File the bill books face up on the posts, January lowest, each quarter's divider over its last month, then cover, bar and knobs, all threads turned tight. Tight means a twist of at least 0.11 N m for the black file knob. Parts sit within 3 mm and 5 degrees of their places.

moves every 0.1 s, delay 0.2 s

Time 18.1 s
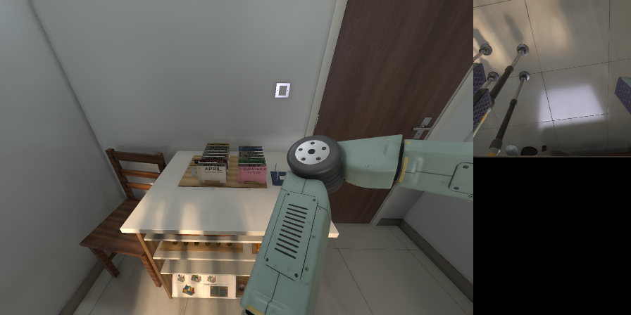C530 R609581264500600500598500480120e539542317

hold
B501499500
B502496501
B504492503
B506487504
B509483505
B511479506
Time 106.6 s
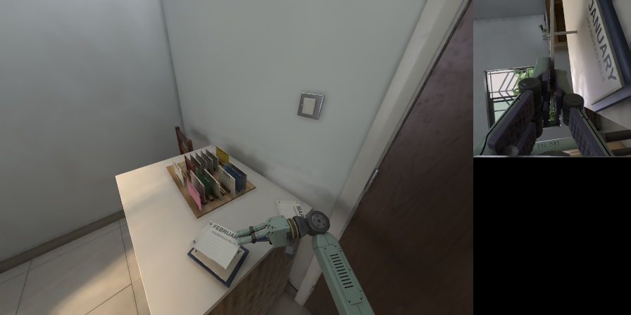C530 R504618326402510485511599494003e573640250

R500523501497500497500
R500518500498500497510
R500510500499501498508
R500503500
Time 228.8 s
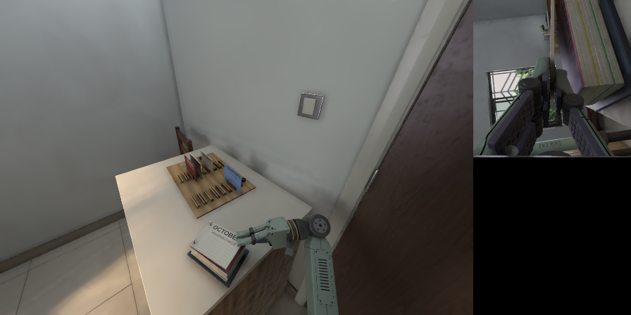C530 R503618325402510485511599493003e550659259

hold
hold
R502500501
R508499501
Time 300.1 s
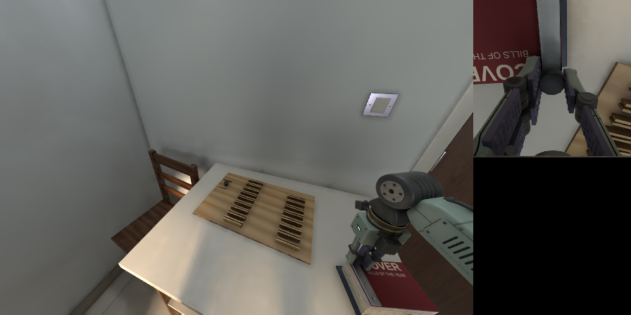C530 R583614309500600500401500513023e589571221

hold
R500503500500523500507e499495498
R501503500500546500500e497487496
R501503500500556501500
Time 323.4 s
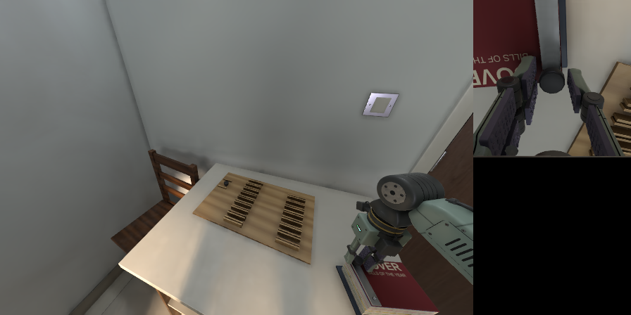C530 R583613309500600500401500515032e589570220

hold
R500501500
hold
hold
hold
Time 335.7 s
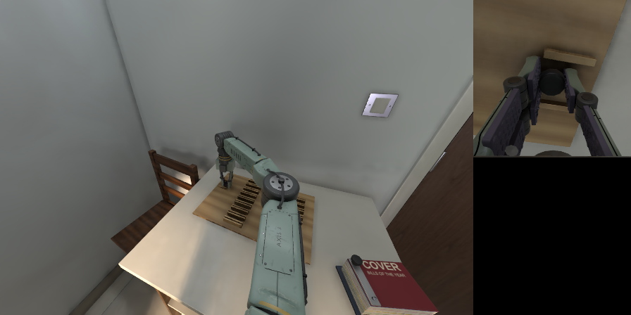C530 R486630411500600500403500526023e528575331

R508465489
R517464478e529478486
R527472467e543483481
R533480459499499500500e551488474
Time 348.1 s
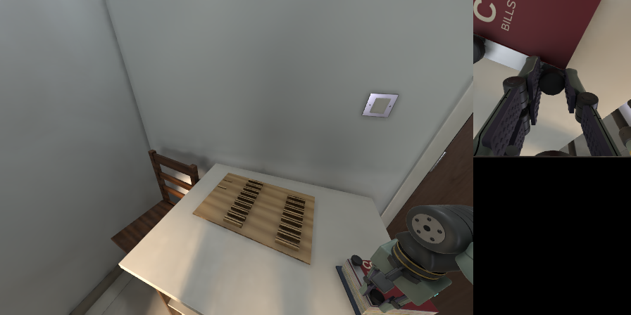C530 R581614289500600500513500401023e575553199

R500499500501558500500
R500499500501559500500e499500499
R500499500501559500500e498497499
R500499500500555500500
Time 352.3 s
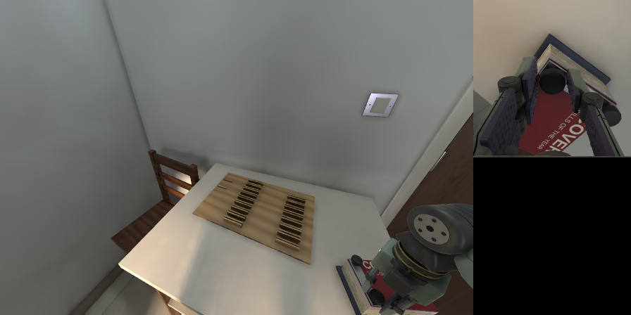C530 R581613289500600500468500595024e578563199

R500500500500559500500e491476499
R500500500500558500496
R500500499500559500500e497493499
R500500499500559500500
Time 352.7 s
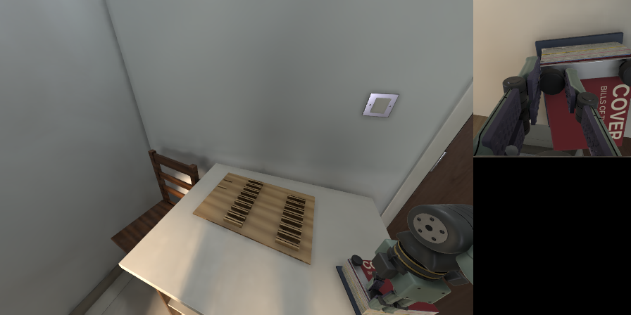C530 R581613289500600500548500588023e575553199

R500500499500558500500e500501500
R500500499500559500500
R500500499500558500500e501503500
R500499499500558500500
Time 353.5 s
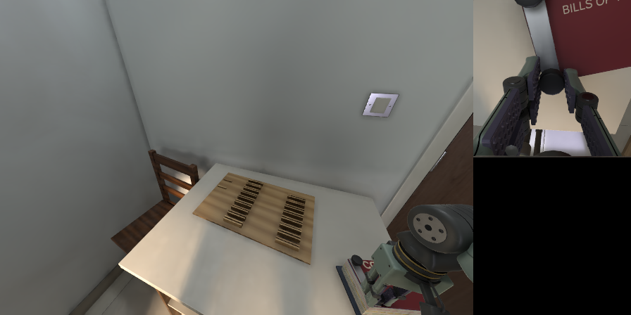C530 R581613289500600500582500442023e574553199

R499499500500559501500e502505500
R499499500501558500500
R500499500501559500500e502506499
R500499500501559500500
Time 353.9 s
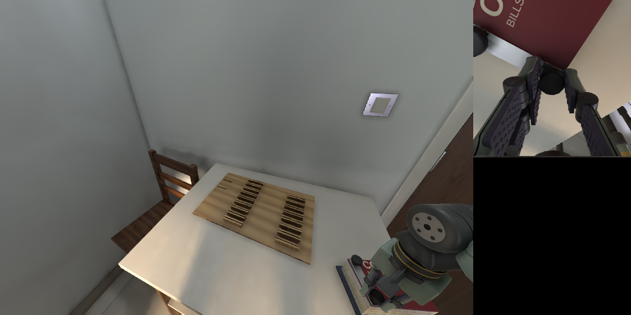C530 R581613289500600500513500401023e574553199

R500499500501558501500e501505498
R500499500501559501500
R500499500500559500500
R500499500500556500500e498495500
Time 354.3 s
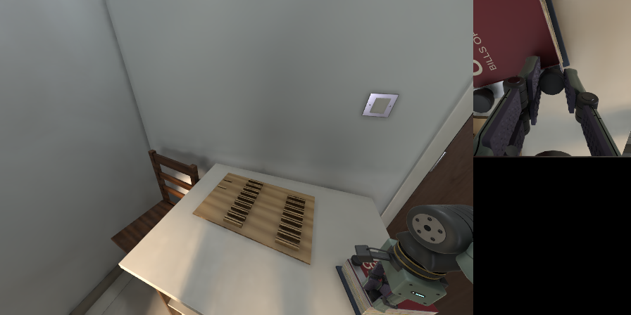C530 R581613289500600500435500424023e575553198

R500499500500534500500e503508499
R500499500500514500500
hold
hold
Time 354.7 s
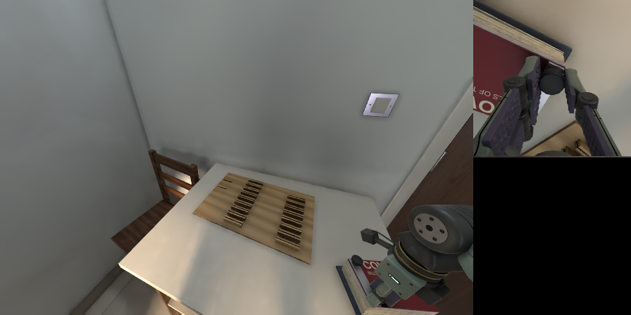C530 R581613289500600500406500466023e574553199

R500499500500477500510
R500499500500453500508
R500499500500442500500e508522500
R500500500500441500500
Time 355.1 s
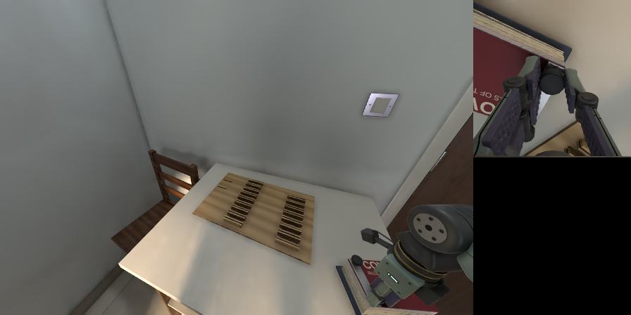C530 R581613289500600500414500449025e576557199

R500501500500442500500
R500501501500442500500e507520503
R500500500500442500500e504513502
R500499500500441499500e500500500
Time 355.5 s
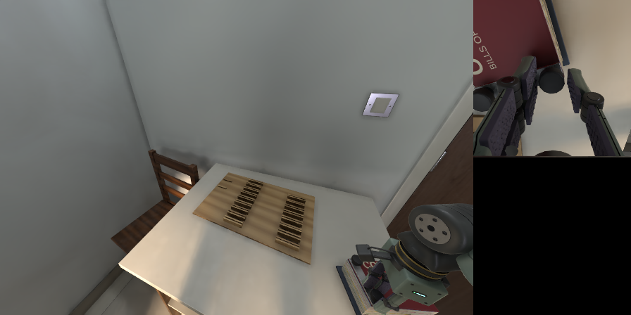C530 R581613289500600500481500402032e579566199

R500500500500441499500e501503501
R500500500500441499500e500499501
R500501500500441500500e500501500
R500500499499441500500e500499500
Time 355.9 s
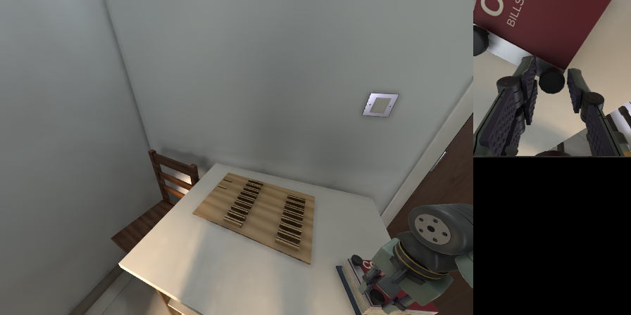C530 R581613289500600501568500427032e580568199

R500500500499442500500e500497500
R500500501500441500500e501502501
R500500500500441500500e500500500
R500500500500442500500e500500499
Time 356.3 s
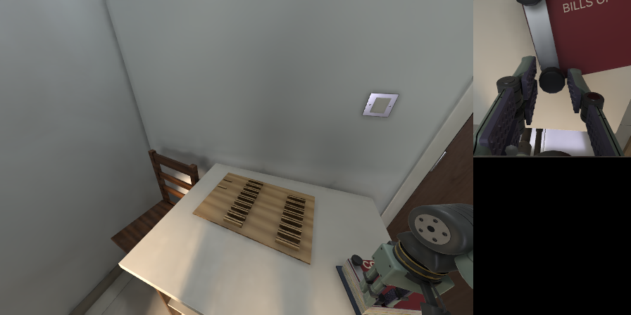C530 R581613289500600500600500491032e580567200

R500499500500443499500e500500500
R500500500500442500500e499497499
R500500500500442500500e500501499
R500500500500441500500e500500500
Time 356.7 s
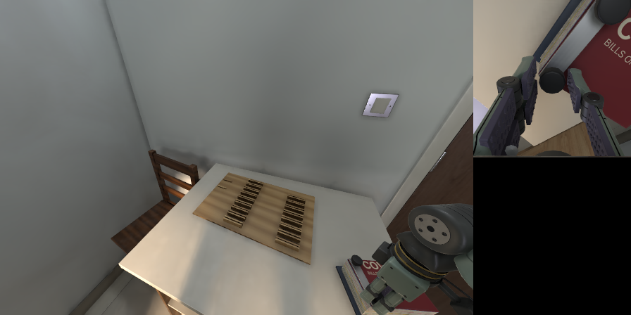C530 R581613289500600500573500568032e580567200

R500500500500442500500e500500500
R500500500500441499500e500501500
R500500500500442500500e499497498
R500500500500449500489
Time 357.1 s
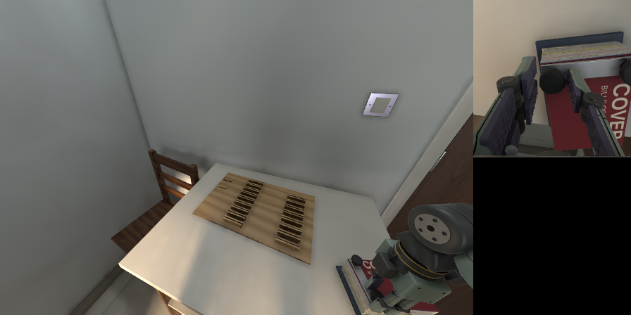C530 R581613289500600500499500600032e580567200

R500500500500488500500e499496499
R500501500500530500500
R500500500500553500500e493478497
R500500500500558500500
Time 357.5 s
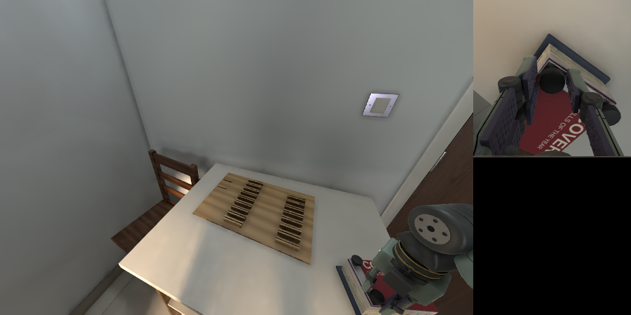C530 R581614289500600500459500591024e579565199

R500500500500559500500e491475498
R500500500500558500496
R500500499500558500500
R500500499500557500500e497494499
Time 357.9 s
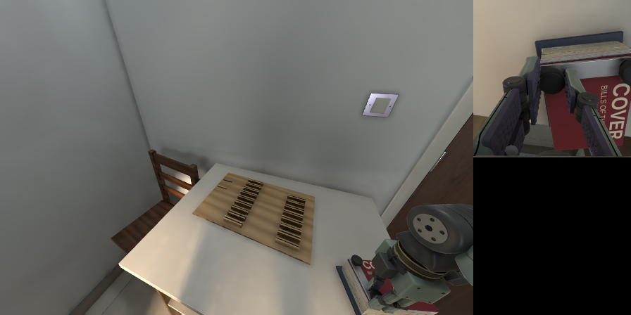C530 R581613289500600500540500592024e576556199

R500499499500558500500
R500499500500559500500e500499500
R500499500500559500500
R500499500500559500500e501502498
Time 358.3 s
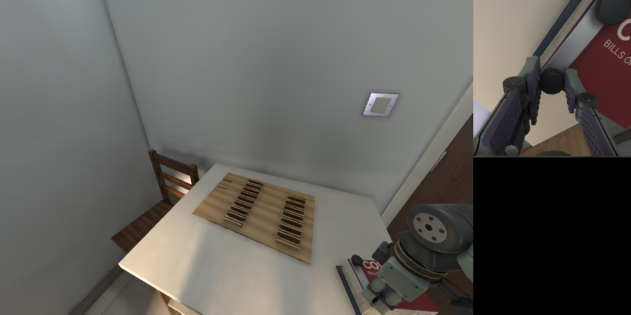C530 R581613289500600500597500523023e575553199

R500499500501558500500
R500499500501558500500e501505499
R500499500500558500500
R500499500500559501500e502504500
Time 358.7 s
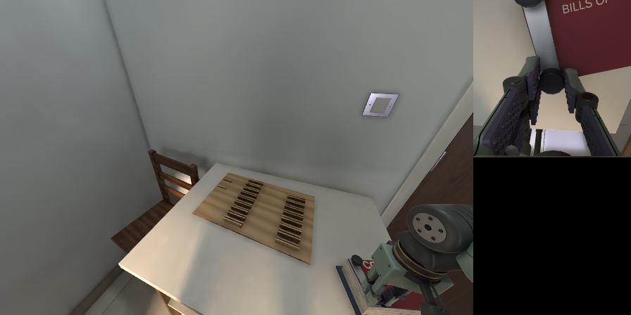C530 R581613289500600500588500452023e574553198

R500499500501558500500
R500499500501558500500e501504499
R500499500500558500500
R500499500500558501500e502505500
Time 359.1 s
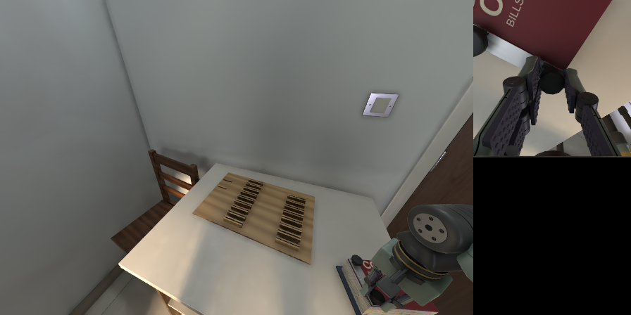C530 R581614289501600500512500401023e575553199

R500499500501558500500
R500499500501560500500e500502499
R500499500500560500500e499498499
R500499500500555500500
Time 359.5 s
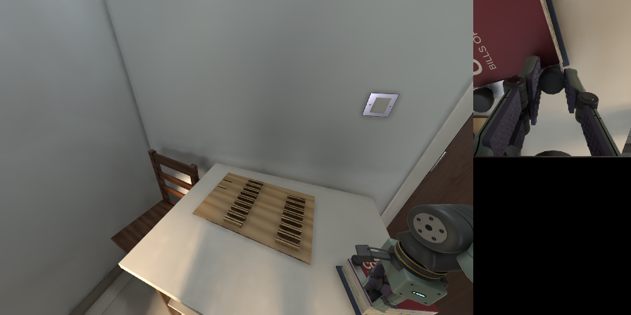C530 R581614289500600500435500424023e575553199

R500499500501534500500
R500499500500513500500
R500499500500503500500
hold
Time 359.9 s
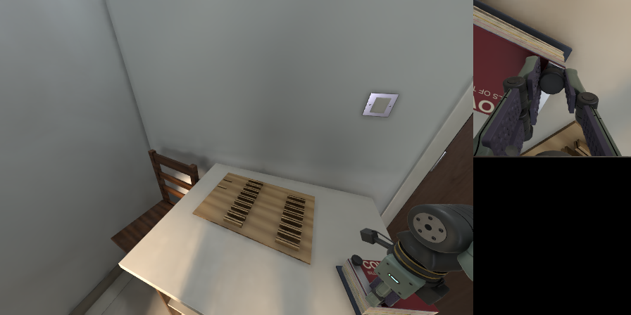C530 R581613289500600500406500466023e574551199

hold
R500499500500477500510
R500499500500454500508e508518500
R500499500500444500500
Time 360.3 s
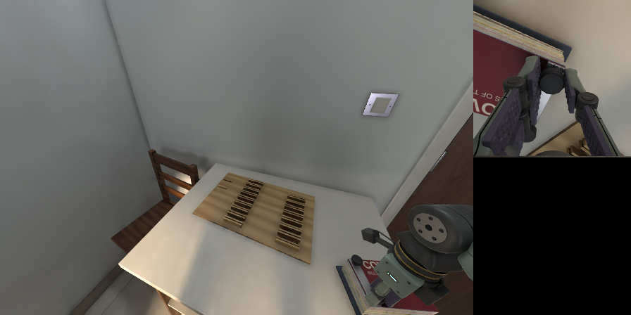C530 R581613289500600500406500465023e574552198

R500500500500444500500
R500501500500443499500e507522501
R500501500500443499500
R500500500500444500500e506518503
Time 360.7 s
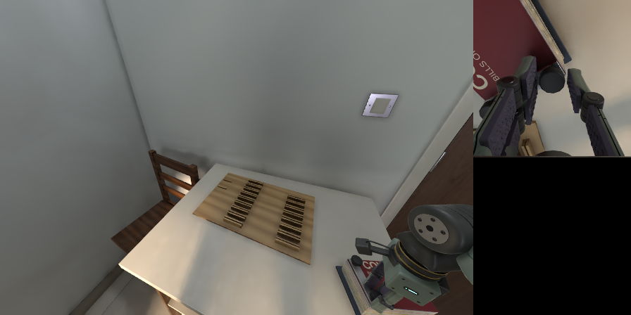C530 R581613289500600500469500405032e578562199

R500500500499444500500
R500500500499443500500e502503501
R500500500500444500500e500500500
R500500500500444500500e500500500
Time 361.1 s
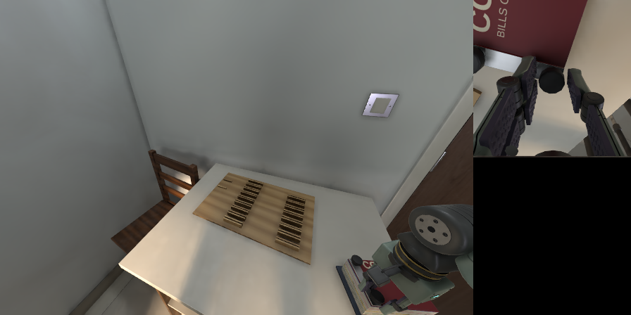C530 R581613289500600500539500408032e580568200

R500500500500443499500e499498499
R500500500500444499500e500501500
R500500500500443500500e499496500
R500500500500443500500e500500500
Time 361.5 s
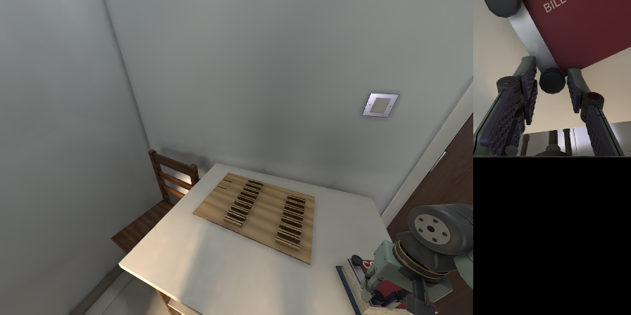C530 R581613289500600500593500464032e580567199

R500500500500444499500e501503501
R500500500500444500500e500500500
R500500500500443500500e500500500
R500500500500442500500e499497499
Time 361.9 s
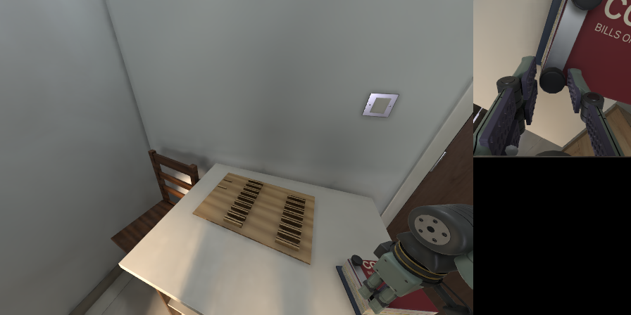C530 R581613289500600500590499543032e580568200

R500500500500443499500e500500501
R500500500500443499500e500501500
R500500500500443500500e499497499
R500500500500444500500e500500500
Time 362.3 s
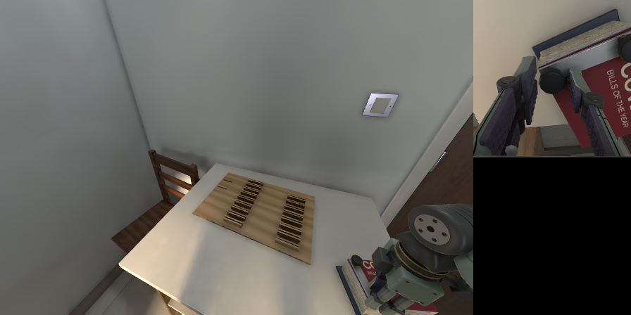C530 R581613289500600500529500596032e580568200

R500500500500443500500e500499500
R500500500500444500500e500500500
R500500499500443499500e501505501
R500500500500444499500
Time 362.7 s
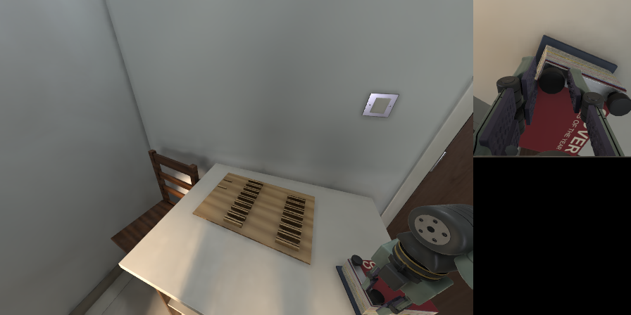C530 R581614289500600500442500581032e580567200

R500500500500448500500e505518504
R500500500500465500500
R500500500500487500500
hold
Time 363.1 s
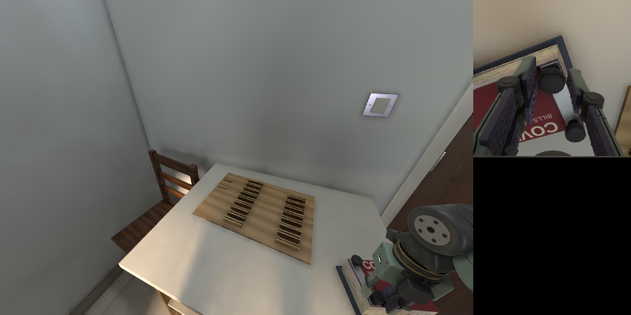C530 R581613289500600500404500529032e581573200

hold
R500500500500500500500
hold
R500500500500512500489
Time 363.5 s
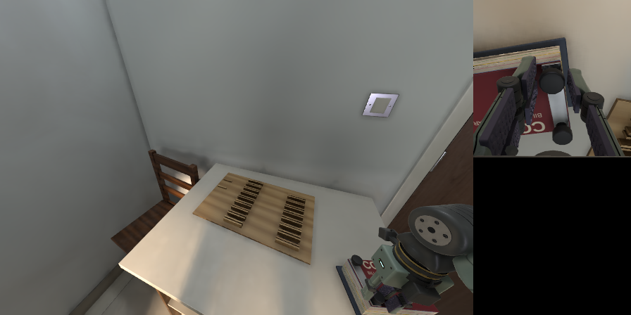C530 R581613289500600500403500524032e581573201

R500500500500535500500e497488498
R500500500500551500500e495481497
R500499500500558500500e494478497
R500499500500558500500e493477496
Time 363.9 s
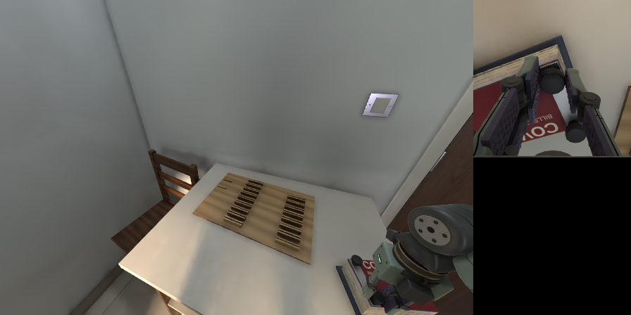C530 R581613289500600500428500569024e580569200

R500499500500558500500
R500499500500559500496e493478498
R501499500500559501500e492476498
R500499500500559500500
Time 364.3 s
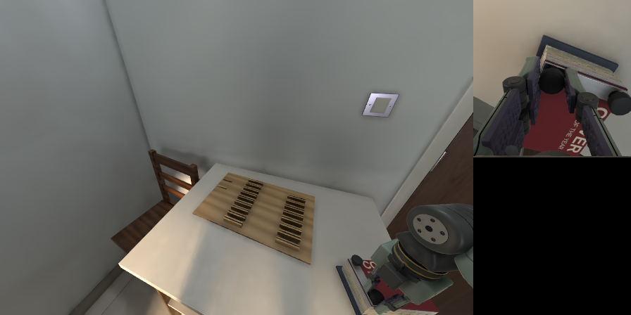C530 R581614289500600500503500600023e577560199

R500499500500558500500
R500499499500558500500e497494499
R500499499500558500500
R500499499500558500500e499500499
